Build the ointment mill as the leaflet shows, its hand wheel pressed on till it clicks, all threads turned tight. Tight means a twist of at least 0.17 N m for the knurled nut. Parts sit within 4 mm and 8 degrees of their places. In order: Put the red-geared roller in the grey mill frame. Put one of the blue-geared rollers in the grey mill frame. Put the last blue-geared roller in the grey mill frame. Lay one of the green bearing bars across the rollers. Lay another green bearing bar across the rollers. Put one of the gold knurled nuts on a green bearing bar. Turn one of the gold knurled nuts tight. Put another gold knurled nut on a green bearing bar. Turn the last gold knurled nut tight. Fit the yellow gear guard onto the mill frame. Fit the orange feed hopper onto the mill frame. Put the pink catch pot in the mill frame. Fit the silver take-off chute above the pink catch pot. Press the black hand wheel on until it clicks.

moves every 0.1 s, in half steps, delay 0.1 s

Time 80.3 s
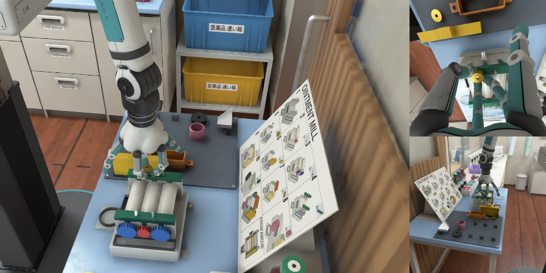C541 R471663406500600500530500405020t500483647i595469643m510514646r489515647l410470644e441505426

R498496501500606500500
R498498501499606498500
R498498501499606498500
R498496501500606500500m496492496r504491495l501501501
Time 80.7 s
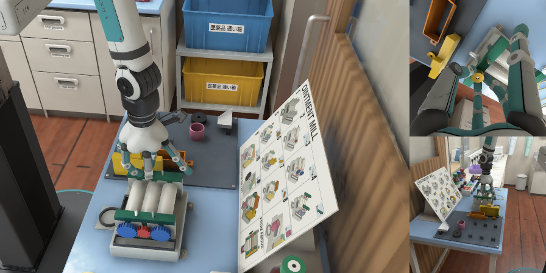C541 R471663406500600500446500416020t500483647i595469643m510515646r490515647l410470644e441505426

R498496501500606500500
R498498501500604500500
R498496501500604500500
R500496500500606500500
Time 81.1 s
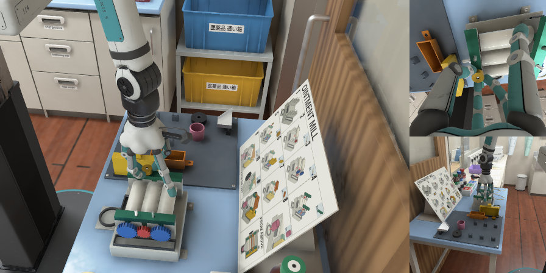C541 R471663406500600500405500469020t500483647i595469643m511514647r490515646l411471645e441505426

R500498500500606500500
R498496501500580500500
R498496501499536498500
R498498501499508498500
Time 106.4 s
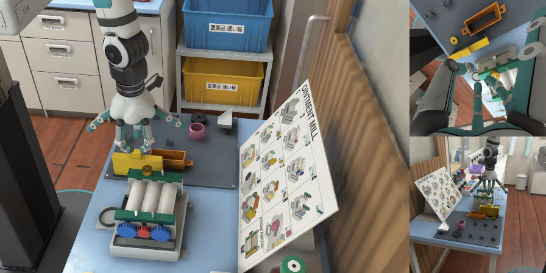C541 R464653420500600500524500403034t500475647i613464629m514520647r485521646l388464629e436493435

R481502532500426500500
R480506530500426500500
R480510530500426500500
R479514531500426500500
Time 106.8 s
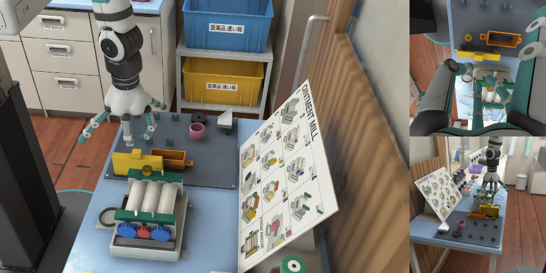C541 R460654427500600500571500430034t500475647i613464629m514520647r485521646l388464629e437493438

R480518533500424500500
R481524532500426500500
R483530528500430500500
R484532525500438500500
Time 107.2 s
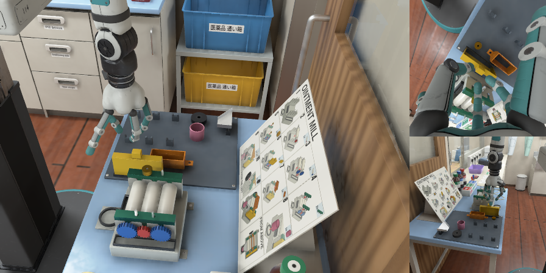C541 R456659433500600500598500478034t500475647i613464629m514520647r485521646l388464629e441496440

R486522515500460500500
R492510506500484500500
R497502502500494500500
R497502502500496500500
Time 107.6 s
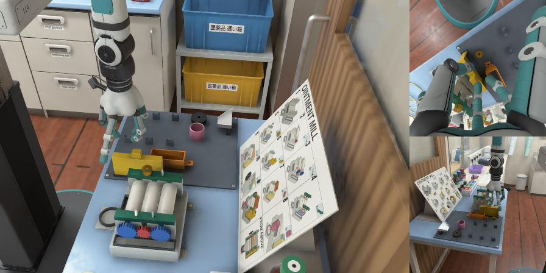C541 R454663436500600500600500503034t500475647i613464629m514520647r485521646l388464629e444499441

R497504502500496500500
R497504502500496500500
R497502502500496500500
R496502501500496500500
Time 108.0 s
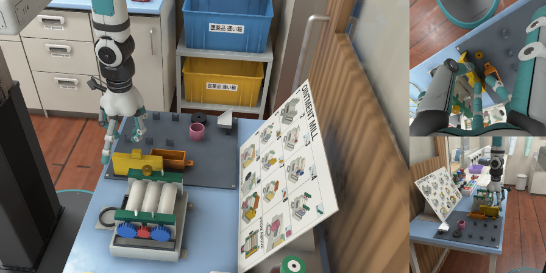C541 R454664437500600500600500506034t500475647i613464629m514520647r485521646l388464629e444500441

R496504501500494500500
R498504501
R498504501500496500500
R497508502500492500500
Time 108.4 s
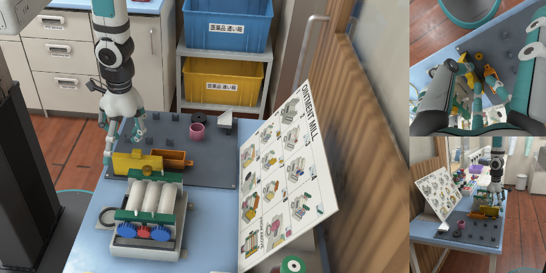C541 R454665437500600500600500510034t500475647i613464629m514520647r485521646l388464629e445501441

R493528508500482500500
R491550512500472500500
R492562509499474498500
R494560505499484498500
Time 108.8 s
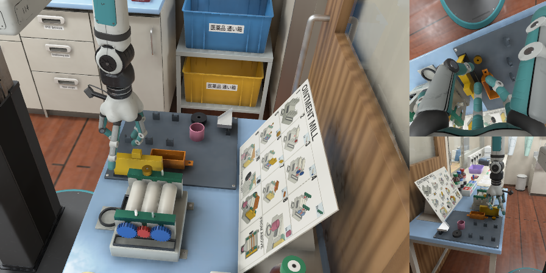C541 R453673439499600501597500525034t500475647i613464629m514520647r485521646l388464629e451510440

R495536504
R497512502
hold
R499498498500500500500
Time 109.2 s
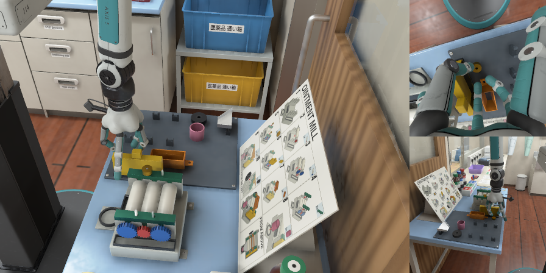C541 R452680440500600500596500529034t500475647i613464629m514520647r485521646l388464629e453515439

hold
hold
R500518497
R501538494
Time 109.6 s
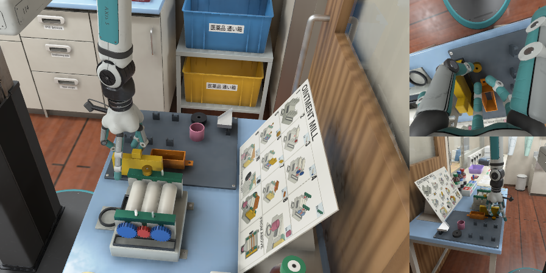C541 R452679440500600500596500529034t500475647i613464629m514520647r485521646l388464629e453515439

R499546496
R499540498
R497524500
R497508500
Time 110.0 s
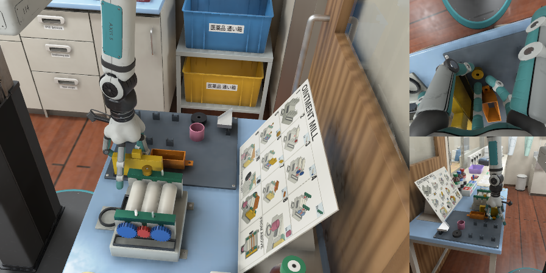C541 R453689439500600500596500529034t500475647i613464629m514520647r485521646l388464629e456525437

hold
hold
Rt500503500m499498500r500499501
Rt500506500m497496500r502497501
Rm497495500
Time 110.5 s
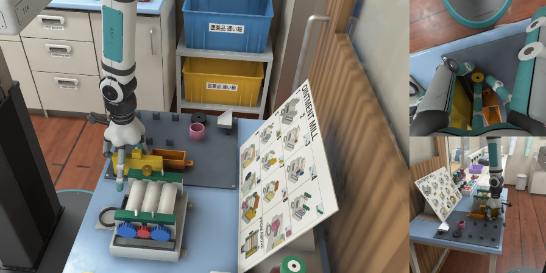C541 R452689439500600500596500529033t500476647i613464629m514520647r485520647l388464629e456525437

Rt500506500m497495500r503495500
Rt500506500m497495500r504495500
Rt500504499m496495499r504495499
Rt500500499m499499499r504495499
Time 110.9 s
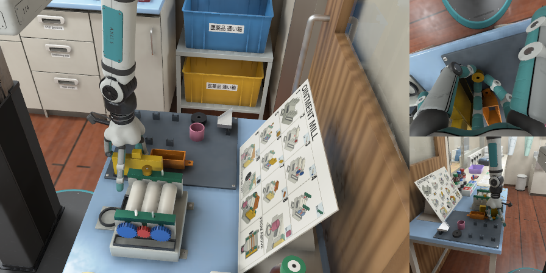C541 R452689439500600500596500529022t500482648i613464629m511516648r488516648l388464629e456525437

R497496500t500505497i499500500m497496497r502497497
R497478500t500510495i497501503m496494496r504495496l503501503
R499456498499498498500t500514493i494502505m494492495r505493495l506502505
R500430493498496494500t500512494i493502506
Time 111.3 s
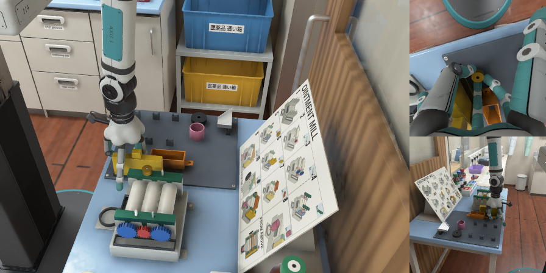C541 R453688439500600500596500529021t500482647i611464631m511515647r489515647l388464630e456523437

R502410486498494494500i493502506m494491495l506502505
R503400475497490492500i494502505l506502505
R505398464495484494500i495501504l506502504
R509400453495478494500l506502504
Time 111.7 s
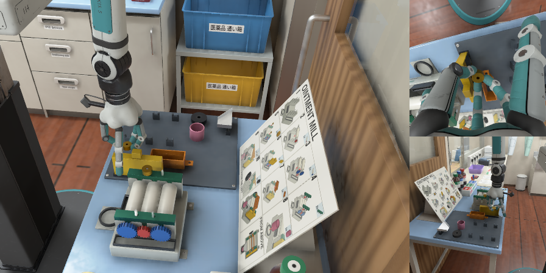C541 R453667435505600498594496535020t500483647i603467638m511515647r489515647l396466636e444500438

R514404442494472495500m495491495l507502504
R517410427492464496500l507502504
R519416413490458497500
R524426399490450500500l506502503
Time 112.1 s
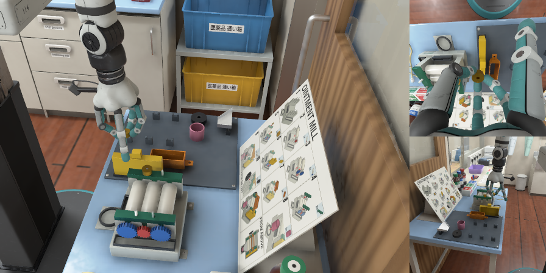C541 R457647421510599494583495556020t500483647i601467639m511515647r489515647l404469641e428485437

R527438389490442503500
R527458384492436506500l504501503
R528478381494434509500
R529508383497432512500i499501501l503501502
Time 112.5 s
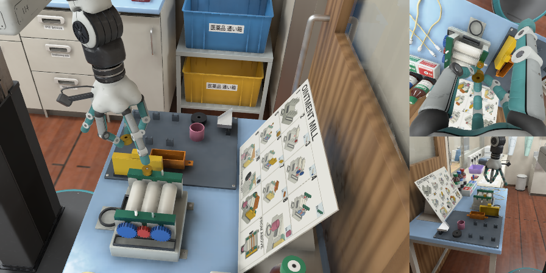C541 R463636398510599493551501586020t500483647i601467640m511515647r489515647l408470644e421484430

R526536392501436514500
R521568419505450514500
R514588446507466510500
R506582475505482506500
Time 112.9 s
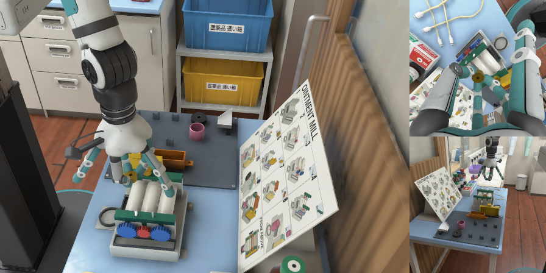C541 R469646377502600499512501599020t500483647i600468640m511515647r489515647l411471645e429501416

R500560493
R497530502
hold
R500498503500500500500
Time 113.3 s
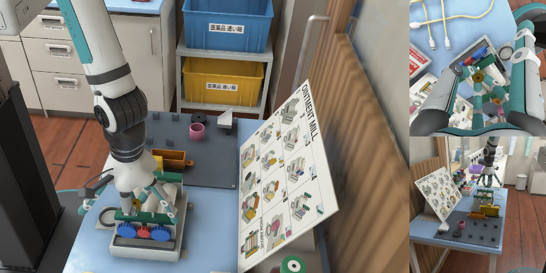C541 R469658375500600500507500600020t500483647i600468640m511515647r489515647l411471645e431508413

R500498503500500500500
hold
R498500501
R498504501
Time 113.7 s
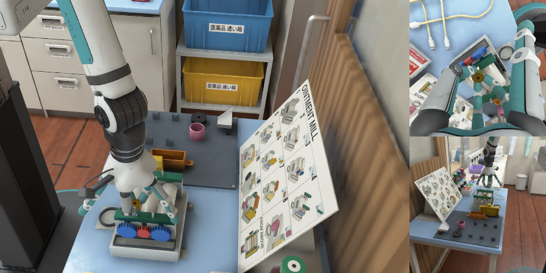C541 R469658375500600500507500600020t500483647i600468640m511515647r489515647l411471645e432508413

R498508501
R498510501
R498512501
R498512501
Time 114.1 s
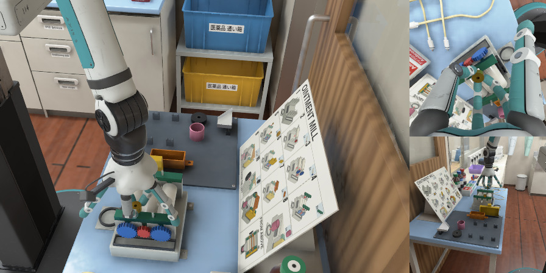C541 R469660375500600500507500600020t500483647i600468640m511515647r489515647l411471645e432509412

R498510501
R498510501
R498506501
hold
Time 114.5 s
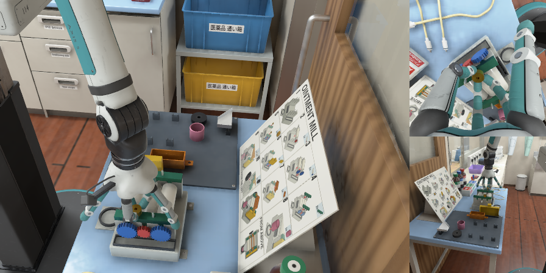C541 R469663375500600500507500600020t500483647i600468640m511515647r489515647l411471645e433511411

Rm495490495
hold
R498500501500506500500
R498500501500544500500
R498498501500584500500
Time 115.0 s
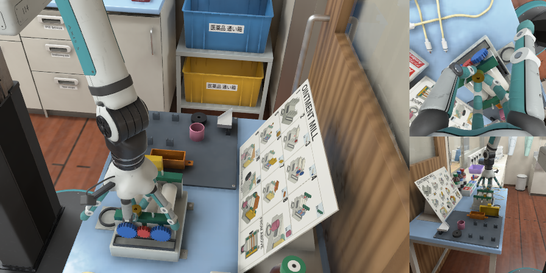C541 R469663375500600500520500598020t500483647i600468640m512514647r490515647l411471645e433512411

R498498501500604500500
R498500501500608500500m492491494
R498500501500608500500
R498498501500608500500
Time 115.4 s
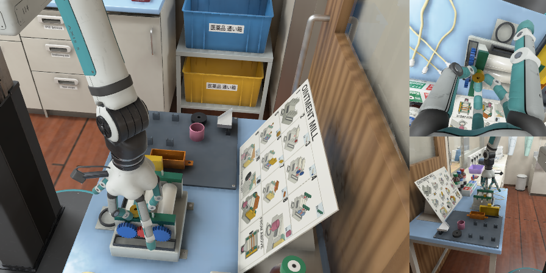C541 R469663375500600500577500564020t500483647i600468640m512514647r490515646l411471645e433512411

R498498501500608500500
R498498501500608500500
R500498500500608500500
R500498500500608500500
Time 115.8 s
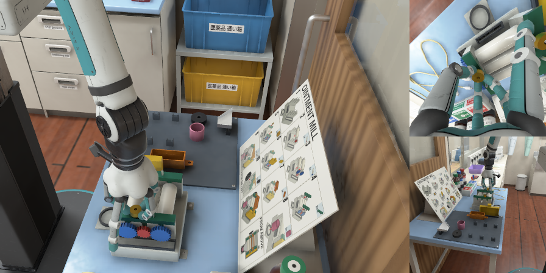C541 R469663375500600500598500479020t500483647i600468640m512514647r490515646l411471645e433512411

R500498500499608498500
R500498500499608498500
R500498500500608500500
R500498500500608500500
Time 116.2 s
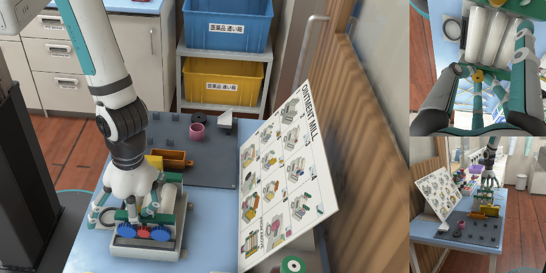C541 R469663375500600500553500415020t500482647i600468640m511514647r490515646l411471645e433512411

R500498500500608500500
R500498500499608498500
R500498500499608498500
R500498500500608500500
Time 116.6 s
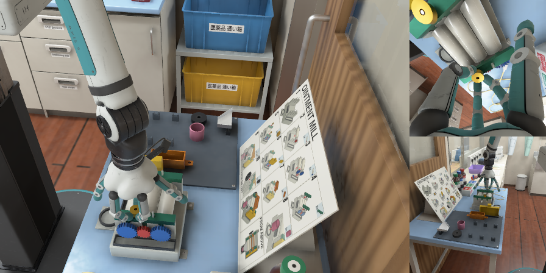C541 R469663375500600500476500403020t500483647i600468640m511514647r489515647l411471645e433512411

R500498500500608500500
R500498500500608500500
R499498498499608498500
R499498498499608498500
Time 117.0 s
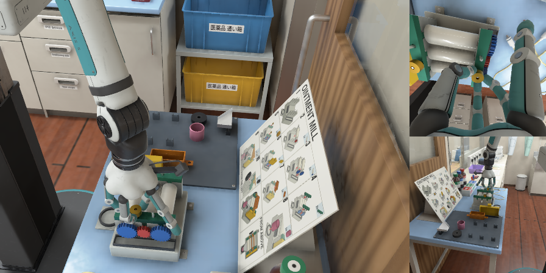C541 R469663375500600500414500449020t500483647i600468640m510514647r489515647l411471645e433512411

R500498500500608500500
R500498500500608500500
R498498501500608500500
R498498501500600500500
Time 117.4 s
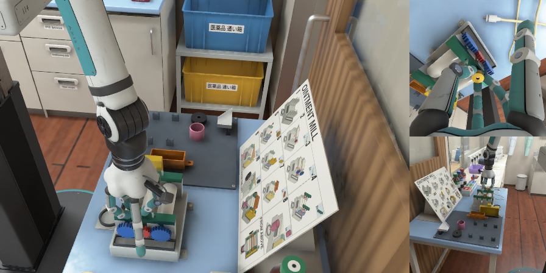C541 R469663375500600500401500517020t500483647i600468640m511515647r489515647l411471645e433512411

R497498500500564500500
hold
hold
hold
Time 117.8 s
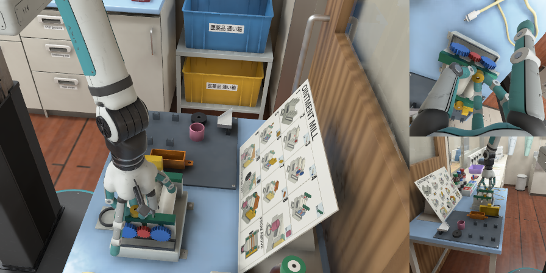C541 R469663375500600500415500552020t500483647i600468640m511515647r489515647l411471645e433512411

R498498501500498500500t500505498m497495498r503496498
R500498503500490500500t500501500m500499500r501500500
R500498503500454500500t500499500m500501500r500501500
R498498501499416498500r499501500
R498500501499400498500t500499499m501500499
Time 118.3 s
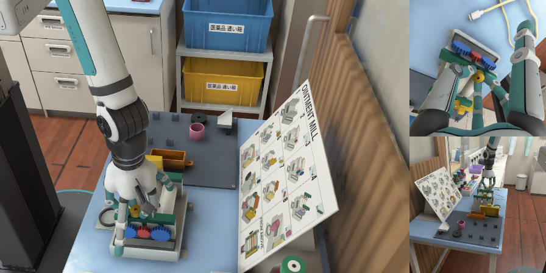C541 R469663375500600501408500539022t500482647i600468640m511516648r489516647l411471645e433512411

R498498501500398500500t500499499m501500499r499501499
R498498501500396500500t500495499i501500499m504503499r497504499l498499499
R498498501500396500500t500495500i506498495r498504500l488496493
R497498502500396500500i509497493m502502500r498503500l487496492
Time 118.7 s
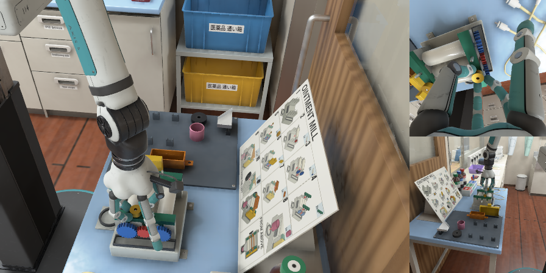C541 R469663375500600500406500466026t500480646i600468640m512517647r487517646l411471645e433512411

R498498501500396500500i509497493r500500501l487496492
R498498501500396500500r501499500l488496491
R498498501500396500500i507497493r501499500l491497493
R497498502500396500500i506498494l492497494
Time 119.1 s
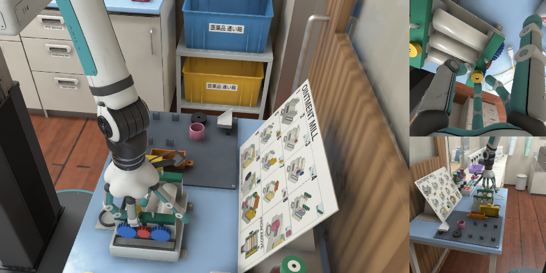C541 R469663375500600500457500410032t500476647i606466635m514519647r486520647l397467637e433512411

R498498501500396500500i505498495
R498498501500396500500l496499497
R498498501500396500500
R498498501500396500500
